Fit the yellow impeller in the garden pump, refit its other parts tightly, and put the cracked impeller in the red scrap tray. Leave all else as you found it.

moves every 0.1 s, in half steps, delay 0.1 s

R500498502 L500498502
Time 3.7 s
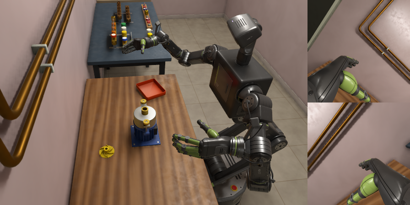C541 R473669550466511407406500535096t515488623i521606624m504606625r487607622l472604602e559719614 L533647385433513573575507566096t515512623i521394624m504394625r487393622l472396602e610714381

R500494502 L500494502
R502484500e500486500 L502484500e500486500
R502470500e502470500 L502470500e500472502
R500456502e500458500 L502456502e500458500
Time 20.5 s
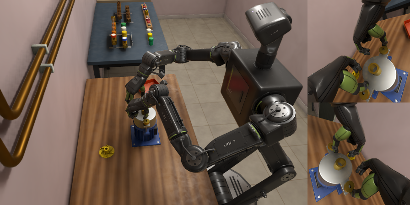C541 R482702479500600500425500433049t510509624i524573625m506574625r490540566l479539560e543676552 L486700450500600500591500459036t525477624i523426625m506426625r491460565l479461559e542678376

R538496475t509512500 L534500475t491505501e510502473
R544496494t515509501 L542500497t493510502
R543496509t518505502 L539498515t498513503
R534496517t520498503 L528498530t503513502
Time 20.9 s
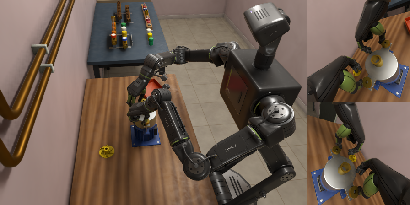C541 R485702476499600501426500433031t497527621i524573625m506574625r490540566l479539560e543677553 L489700444500600499592500460029t509470622i523426625m506426625r491460565l479461559e544679370

R520496522t523491504 L515498539t509511502
R502496520t525484505 L495496535t513503501
R487498511t525480505e493506491 L478496524t515494501
R481498489t527482502 L466498505t511486501
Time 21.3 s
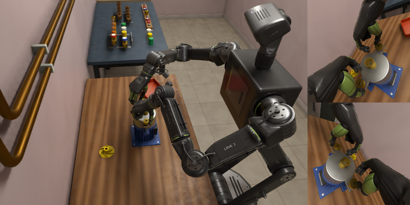C541 R486701481499600500426499433026t506533622i524573625m506574625r490540566l479539560e547675557 L491700450500600499591499459054t509495624i523426625m506426625r491460565l479461559e543679375

R478500472t521490500 L464500481t504483500
R487500459t514499499 L477500464t499485499
R504500452t511508499 L494500454t495489499
R522498456t510518500 L515500459t490496499
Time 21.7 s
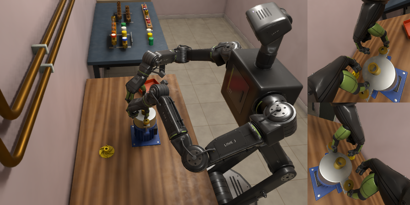C541 R482701480500600501426500433058t521501624i524573625m506574625r490540566l479539560e543677552 L486700450500600500591500459037t526478624i523426625m506426625r491460565l479461559e542678375

R535496463t511525499 L532500473t491504501
R533496483t508532499 L538502493t493511502
R527498514t496519498 L537504513t497517503
R517498535t489503500 L525502534t501516502
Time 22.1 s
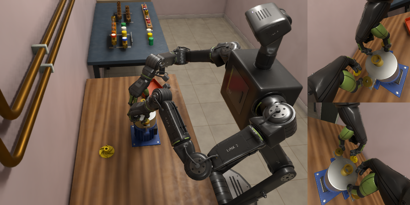C541 R487701474500600500426500433039t530520624i524573625m506574625r490540566l479539560e543677551 L489700443500600500592500460026t512468622i523426625m506426625r491460565l479461559e544679370

R501498540t487496501 L508500546t505510501
R482498529t492494501 L487498537t507503501
R465498519t490495501 L470500520t506496501
R460500497t488501500 L462500497t502493500
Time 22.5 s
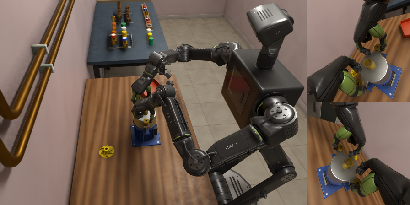C541 R489701480500600500426500433040t524518624i524573625m506574625r490540566l479539560e547676556 L492700451500600499591500459048t515490625i523426625m506426625r491460565l479461559e543679376

R466500477t490506499 L466500479t499492500
R485496461t494508499 L483500461t495492499
R507494457t499507500 L500500454t491496500
R525494468t503506500 L523500464t492503500
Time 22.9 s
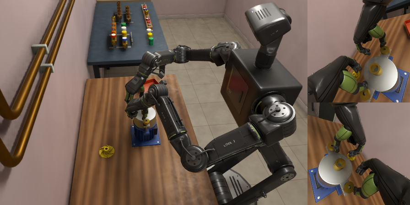C541 R481702479500600500425500433041t509518624i524573625m506574625r490540566l479539560e543676552 L485700449500600500591500460035t521476624i523426625m506426625r491460565l479461559e542678376

R539496481t507503501 L537500481t495506501
R540498503t508498501 L540498501t499507501
R534500521t508492502 L535496515t501505500e500500502
R519502535t505488502 L531498512t503503500
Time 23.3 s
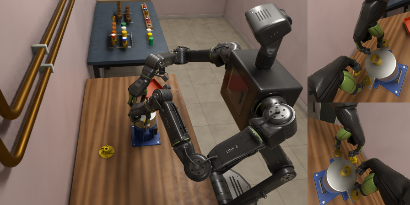C541 R487701474499600500426499433027t512532623i524573625m506574625r490540566l479539560e543677552 L490700444500600500591500459038t510480624i523426625m506426625r491460565l479461559e544680371

R503504542t500484502e522500520 L524498500t504500500
R503504536t495484502 L514500495t503498500
R510502527t491489501
Rt494497500 Lt501498500
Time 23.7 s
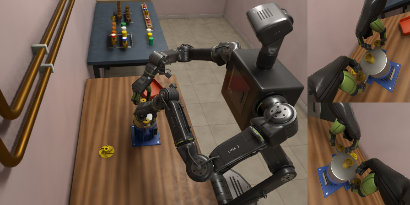C541 R490701481500600500425500433040t520518625i524573625m506574625r490540566l479539560e548676557 L496700445500600499591500459041t514482624i523426625m506426625r491460565l479461559e545680370

R506498502t498503500
Rt499505499
R504496498t500505500
hold
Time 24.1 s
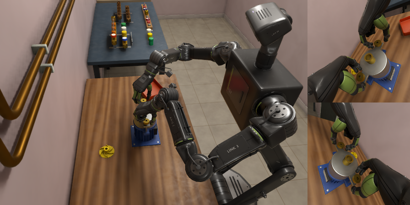C541 R491701483500600500425500433041t515518625i524573625m506574625r490540566l479539560e549676559 L495700445500600499591500459039t515480624i523426625m506426625r491460565l479461559e545680370

Rt500501500 L502498498
hold
hold
R493498491 L492498503
R485498483 L483498509
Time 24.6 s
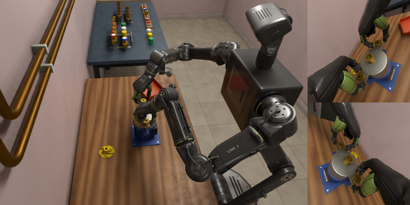C541 R490701482500600500425500433038t515520624i524573625m506574625r490540566l479539560e549676559 L495700445500600499591500459039t515480624i523426625m506426625r491460565l479461559e545680369

R475500492 L486498521
R468498501 L490498529t501497500
R467498495t500506499 L482498528t501493500
R472498478t500509499 L469498517t499491499
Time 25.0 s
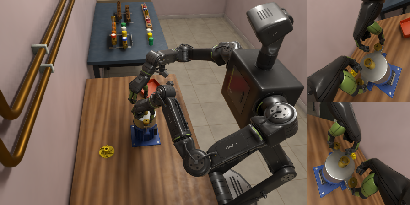C541 R485701482500600500425500433045t514514625i524573625m506574625r490540566l479539560e546676556 L492700450500600499591500459044t517485625i523426625m506426625r491460565l479461559e543679374

R485498465t502510499 L465498495t497492499
R505496457t504510499 L472498476t496495499
R525496466t506507500 L487498465
R540496479 L505498461t497502500
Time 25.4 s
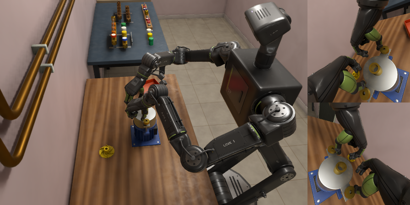C541 R482701476500600500426500433033t511525623i524573625m506574625r490540566l479539560e542677551 L485700450500600499591499459033t515475624i523426625m506426625r491460565l479461559e542678376

R540498503t507498501 L524498470t498503500
R534500521t504494501 L533498485t500505501
R517500533t501491502 L534498503t501505501
R499500538t498490502 L530498520t503504501
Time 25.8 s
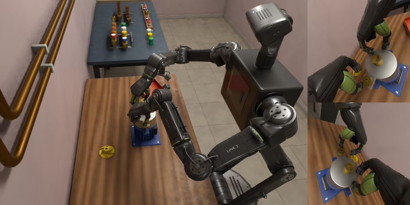C541 R489701476500600500426500433031t521527623i524573625m506574625r490540566l479539560e544677553 L490700444500600500591500459037t511478624i523426625m506426625r491460565l479461559e544679371

R480502532t495492501 L517498531t505501500
R467502519t492498500 L499498536
R464500499t492503499 L480500530t504495500
R472500478t495506499 L469500515t501493500
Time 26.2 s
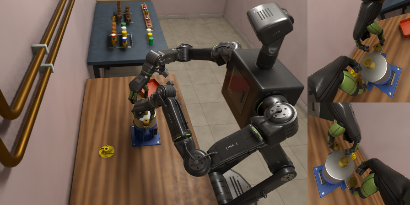C541 R485701482500600500425500434045t516514625i524573625m506574625r490540566l479539560e546676556 L492700451500600499591500459044t517485625i523426625m506426625r491460565l479461559e543680374

R489498465t499507499 L465498495t499493500
R507496459t501506500 L472496478t497496500
R523494468t503504500 L487496465t495499500
R539496481t506501501 L503496464t495502500
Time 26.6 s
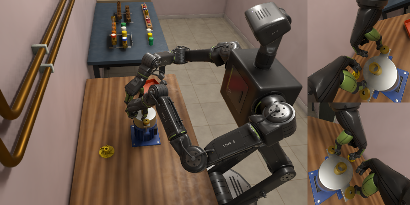C541 R482701475500600500426500433035t510524623i524573625m506574625r490540566l479539560e542677551 L485700450500600499591500459033t518475624i523426625m506426625r491460565l479461559e542678377

R541498505t506496501 L522498470t496505500e510502469
R534500523t504493501 L533500483t498507500e510504475
R517500535t500491501 L536500503t501507500e507506487
R501500538t497492501 L531498516t502505500
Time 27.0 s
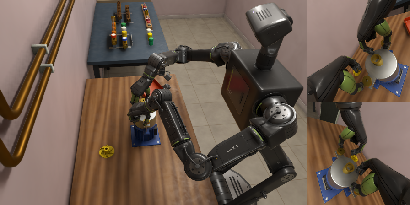C541 R489701476500600500426500433035t520524624i524573625m506574625r490540566l479539560e544677553 L490700444500600500591500459037t511479624i523426625m506426625r491460565l479461559e544679371

R503500534t495496500 L527498510t504502500
R512500523t494500500 L522498498t504499500
R513500509t497502500 L515498493t503498500
Rt499503500 Lt501497500
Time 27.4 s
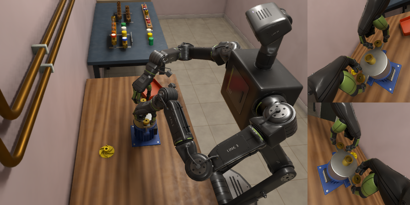C541 R490701483500600500425500433041t515517625i524573625m506574625r490540566l479539560e549675558 L495700446500600499591500459041t515483624i523426625m506426625r491460565l479461559e545680370

R504496498
L502498498
hold
hold
Rt500506500i500495500m500495500 Lt500496500i500505500m500505500
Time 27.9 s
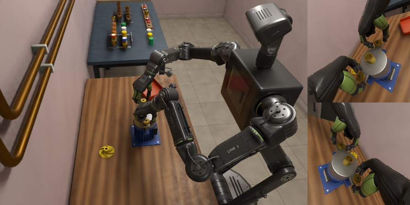C541 R491701482500600500426500433038t515520625i524573625m506574625r490540566l479539560e549675559 L495700445500600499591500459039t515480624i523426625m506426625r491460565l479461559e545680369

hold
Rt500506500i500495500m500495500 Li500505500m500505500
Rt500505500i500495500m500495500 Lt500497500i500505500m500505500
Rt500505500i500495500m500495500 L502498498t500497500i500505500m500505500
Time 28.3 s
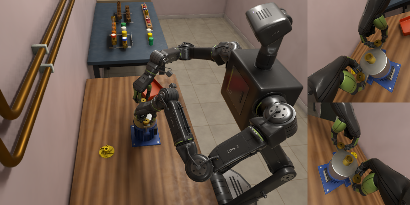C541 R491701482500600500425500433027t515526625i524568625m506568625r490540566l479539560e549675559 L495700445500600499591500459030t515477624i523432625m506432625r491460565l479461559e545680369

Rt500501500i500497500m500495500 Lt499497500i500505500m500505500
Rt501503499m500499500 Lt499501500i500505500m500505500
Rt501509498i499496499m500498499r500500498l500500498 Lt500497499i500502499m500501499
Rt501515496i499494498m500496498r500500497 Lt501491498i499503498m500503498r499500499l500500499
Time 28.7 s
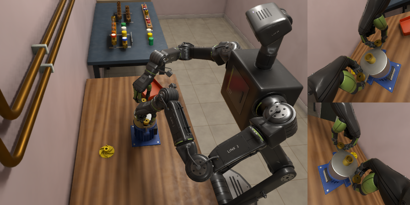C541 R491701482500600500426500433024t515526625i524566626m506565626r490540566l479539560e549675559 L495700445500600499591500459025t515476624i524436626m506436626r491460565l479461559e545680369

Rt501516495i498492497m500494497l501500497 Lt502485497i499505498m500505497r500500497l501500497
Rt501516496i499491498m500493498r500500497 Lr500500497
Rm500493498r500500497l501501497 Li499507499m499506498r500500497
Lt501487497i499508498m499507498r500500497l501500498
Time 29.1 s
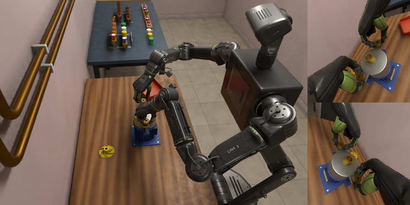C541 R491701482500600500426500433022t515529624i524565626m506565625r490540563l479539557e549675559 L495700445500600499591500459023t516474624i524435625m507436625r490460563l479461557e545680369

Rr500500497l500500498 Ll500500498
Rl500500498 Lr500500497l500500498
Li499507498l500500498
R504492498r500501497l500501498 L502492498r500499497l500499498
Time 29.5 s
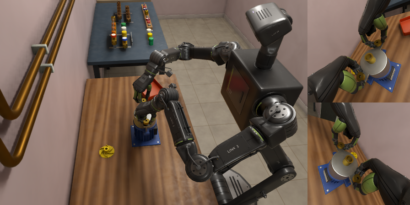C541 R491701482500600500426500433022t515528625i525565626m506565625r490540559l479540554e549675559 L495700445500600499591500459023t516474624i524436625m506436625r491460560l479461554e545680369

R504480498 L502482498
R502472500 L504472498
R498470500r500501499l500501499 L504468496t500487497r499499499l500499499
R489482509500504500500 L501480482500496500500
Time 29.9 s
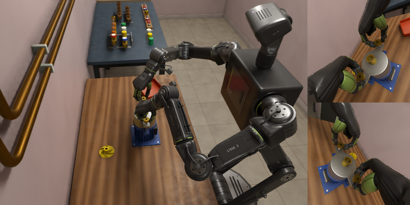C541 R491697483500600500425500433022t515529625i525565626m506565625r490541557l479540552e548674559 L495696445500600499591500459023t516474624i524436625m506436625r491459557l479460552e544679370

R474502520500512500500 L499502460500488500500
R461528533500520500500r499501499l500501499 L497522438502480500500r500499499l500499499
R457550544500526500500 L496538422502476500500
R472566546500530500500e527524510 L496556426500472500500
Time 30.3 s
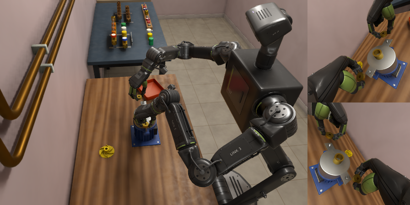C541 R484700488500600500419500442022t515529625i525565626m506565625r490542556l478542551e548673559 L495698435500600500595500469023t515474624i524436625m506436625r490458556l478458551e547679365

R496578545500532500500 L497574444498470500500
R516586543500532502500 L501590464498470500500
R527586538500532502500 L502596480500470500500
R531586534502530500500 L503598490500472500500
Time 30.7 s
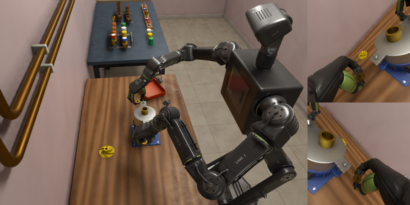C541 R483718498500600499407500463022t515529625i525565626m506565625r490542556l478542551e556678563 L494716424500600500600500491023t515474624i524436625m506436625r490458556l478458551e555687358

R526582528502528500500 L502590494500474502500e521536514
R520574520500524500500 L502578494500478502500
R511560509500518500500 L502562496500484500500
R504542502500512502500 L502544498500488500500
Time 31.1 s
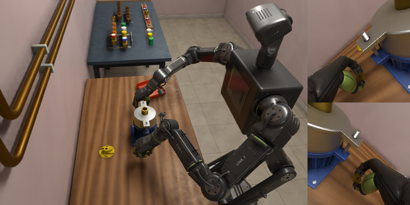C541 R488736504500600500402500482022t515529625i525565626m506565625r490542556l478542551e564683565 L494735423500600500600500510023t515474624i524436625m506436625r490458556l478458551e560696361

R504528500500508502500 L502528498
R502518498 L502518500
R502514498 L502516500
R502510498 L502510498
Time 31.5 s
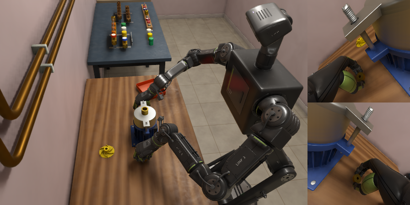C541 R488742504499600500401499487022t515529625i525565626m506565625r490542556l478542551e566686563 L494742423500600500599500514023t515474624i524436625m506436625r490458556l478458551e562699363

L502502498
hold
hold
R502496500t501508498i499496499m500496499 Lt501493499i499504499m500503499
R502494500t499500500i500499500m500499500 L502496498t500499500i500501500m500501500
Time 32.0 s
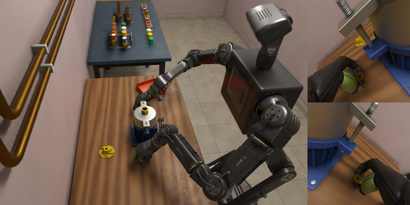C541 R488744504499600500401499486022t515529625i525565626m506565625r490542556l478542551e566687563 L494743423500600500599500513023t515474624i524436625m506436625r490458556l478458551e563700363

Rt500498500i500502500m500502500 Lt500502500i500498500m500498500
R502494498500502498500t500496500i500504500m500504500 L502496498500498500500t500504500i500496500m500496500
R502488498498508494500t500491499i500511499m500511499r500499502l500499501 L502488498506490496500t500510500i500487500m500487500r500501502l500501501
R500478500493516489500t501488499i499513499m500512499r501497503l501498505 L500478498511482491500t500510500i500487500m500487500r500503503l501502505
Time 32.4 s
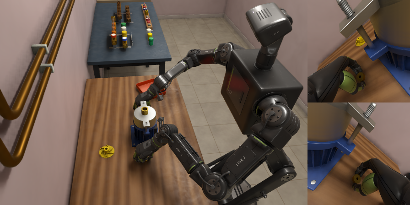C541 R488743504501600499401501488028t514525625i525568626m506568626r490542556l478542551e566687563 L494742423501600500599499515030t515478624i524433625m506433625r490458556l478458551e563700363

R500472500489522485500t500491500i499509500r500499506l500499503 L500472496515478489500t500506500i500491500r500501506l500501503
R498468500487526483500t500496500i499503500m500503500r500499504l501498506 L500468496517474487500r500501504l501501505
R498466500486528481500r500500503 L500466496519472486500r500500503l501501504
R500466502486528481500r500500502 L500466496519472486500r500500502
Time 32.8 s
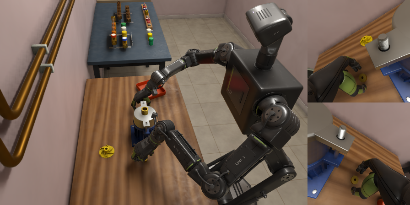C541 R488737504511599489401512504049t515515624i524579625m506579625r490540562l478540556e563686562 L494736423508599513594488532049t515485624i524422626m506421625r490460562l478460556e561699365

R500466502486528481500r500500502l500500502 L502468496517472485500t500499500r500500502l500501502e487492509
R500466500486528481500r500500502 L502466498517472485500r500500502
R500468500486528479500r500500502e485504485 L500466498519472484500r500500502l500500501
R500468500486528479500r500500502 L500468498519472486500r500500502
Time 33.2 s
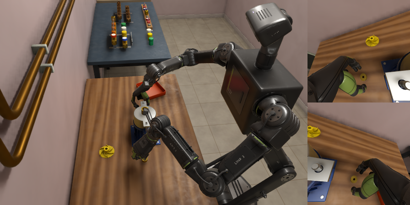C541 R488730504522594475407528523049t515515624i524579625m506578625r490540564l478539559e560685561 L494729423515594529583472548048t515485624i524422626m506421625r490460564l478461559e559698367

R502468500486526481500 L502468496519472486500
R502468500486528481500 L504468498519472484500
R502468498486528481500 L504468498519472484500
R502470498486528481500 L502470500517472487500
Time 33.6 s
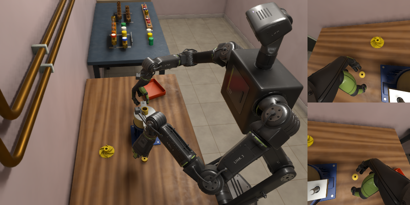C541 R488723504529587460419544538049t515515624i524579625m506578625r490540566l478539559e557685559 L494722424517587546568456559048t515485624i524422626m506421625r490460566l479461559e558698370

R502470498486528481500 L502472502517472487500e491496509
R502472496486528481500 L504474502519472484500e487486493
R502474494486526481500 L504476502519472484500e487478483
R504476494486526481500 L504476504519472486500e488476479
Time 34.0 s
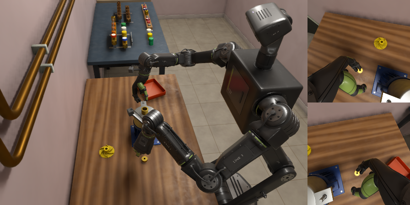C541 R488717503530577444436560548049t515515624i524579625m506578625r490540566l478539559e554685557 L494716425514578561548441564048t515485624i524422626m506421625r490460566l479461559e556697371

R505474490486528481500 L507474507519472486500e488476481
R505472486486528481500e488492495 L507474511519472484500e488476481
R505472484486528481500e488484499 L507474515519472484500e491476483
R507478481486528481500e490482503 L509478517519472484500e493480483
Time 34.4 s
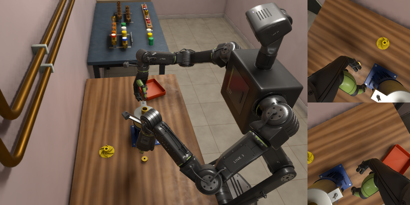C541 R488711500527567431456573553049t515515624i524579625m506578625r490540566l478539559e551684555 L494711428508567574527427563048t515485624i524422626m506421625r490460566l479461559e554692366

R506480477486528481500e490484503 L510480521519472486500e495488488
R508482475486528481500e492494499 L510482523519474486500e500502502
R508482475486526481500 L508482523519474486500e503510512
R508484475486526481500 L508484523519474486500
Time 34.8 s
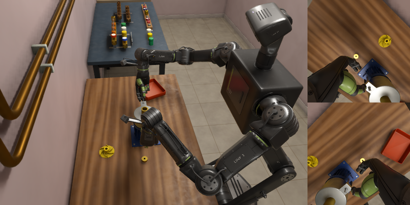C541 R489707495520555419479583551049t515515624i524579625m506578625r490540566l478539559e550681556 L496706433498556583506417556048t515485624i524422626m506421625r490460566l479461559e553689364

R508486475489522485500 L508488523515478489500
R508488473491516489500 L506492524511484491500
R507492465496508494500 L501492532506492496500
R507496461 L499494536
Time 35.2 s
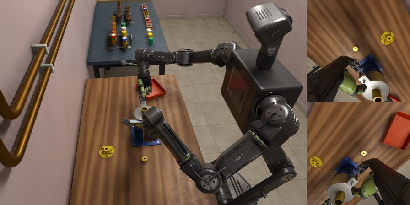C541 R490704489513547413496588547049t515515624i524579625m506578625r490540566l478539559e549683554 L496704439489547587492412547048t515485624i524422626m506421625r490460566l479461559e554692368

R504496474 L500496522
R503496490 L500498506
hold
hold
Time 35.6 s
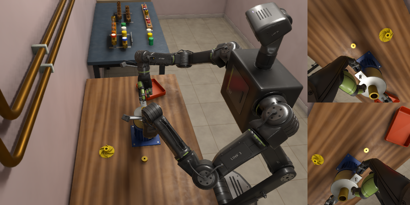C541 R490704484513547413496588547049t515515624i524579625m506578625r490540566l478539559e548684552 L496704443489548587492412547048t515485624i524422626m506421625r490460566l479461559e552692372

hold
hold
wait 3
R501498492t500511500i500489500m500490500 L502496502502498496500t500490500i500510500m500511500
R501496486502500498500t501505500i500498500m500498500l501500500 L500494504503498492500t500495500i500503500m500502500e490486499
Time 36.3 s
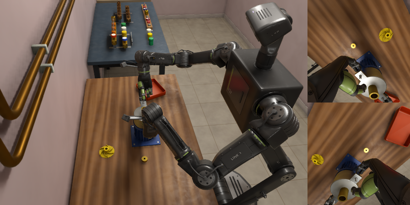C541 R491704485513547413496588547048t515515624i524578625m506578625r490540566l478539559e548684552 L496704443489547587491412547048t515484624i524422626m506422625r490460566l479461559e552692372

R499492490t500503500i500497500m500497500 L500490502i500504500m500504500
R500488498t500503500i500495500m500495500e494490502 L500488496t500496500i500505500m500505500e489482489
R502488502i500495500m500495500e497486508 L502486494m500505500
R504488502t500504500i500498500m499500500e497486508 L504486494t500496500i500501500m500501500
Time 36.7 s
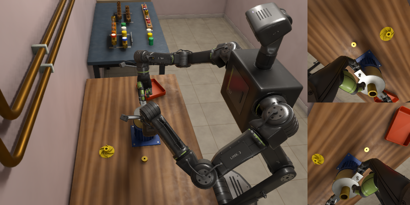C541 R490703483513547413497588547035t515522624i524572626m507572626r490540566l479539559e546683551 L495702444490547588488412546035t515477625i524428626m506427626r490460566l479461559e550689370

R504488500i500498499m500498499e496490504 L504486496t500497499i500504499m500504498
R504490500t501506498i499495498m500495498r500500498l500500499 L504488498t501493498i499507498m500507497r500499498l500500498
R502492500t501511497i499491498m500491497r500500497l500500497 Lt501489497i499510498m500510497r500500497l501500497
Rt501511497r500500497l501500497 Lr500500497
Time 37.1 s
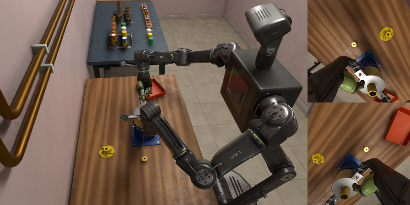C541 R490702483514547413497588547030t515527623i524572625m507573626r490540565l479539559e546681553 L495701444490547588488412545029t516471623i524428626m506427626r490460565l479461558e550689370

Rr500500497 Li499509498m500509497r500500497l501499497
Rr500500497l501501498 Lr500500497
Rr500500497l500500498 Lr500500497l500500498
Rt500500501r500500497l500500498 Lr500500497l500500498
